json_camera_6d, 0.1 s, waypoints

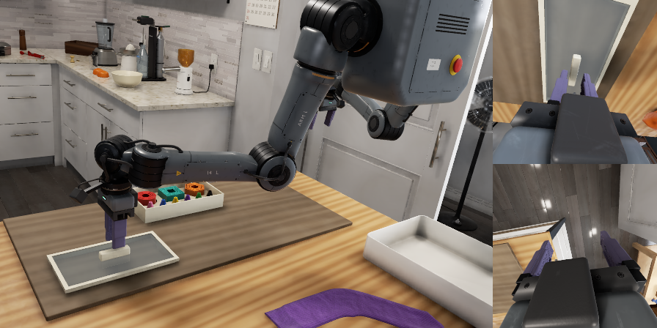R 300 -166 1806, -19 84 50, 79 -17 59, 94. L -302 172 1004, -11 94 33, 60 33 -73, 29. Base. Camera 608, 11 -93 -34
{"right": {"position": [0.300, -0.166, 1.806], "rotation": [-0.581, -0.512, 0.633, 0.791, -0.170, 0.588], "gripper": 0.094}, "left": {"position": [-0.302, 0.172, 1.004], "rotation": [0.792, -0.120, 0.599, 0.601, 0.331, -0.728], "gripper": 0.029}, "base": [0.000, 0.000, 0.000]}

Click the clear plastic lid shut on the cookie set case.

{"right": {"position": [0.300, -0.166, 1.806], "rotation": [-0.581, -0.512, 0.633, 0.791, -0.170, 0.588], "gripper": 0.094}, "left": {"position": [-0.307, 0.203, 1.015], "rotation": [0.792, -0.120, 0.599, 0.601, 0.331, -0.728], "gripper": 0.029}, "base": [0.000, 0.000, 0.000]}
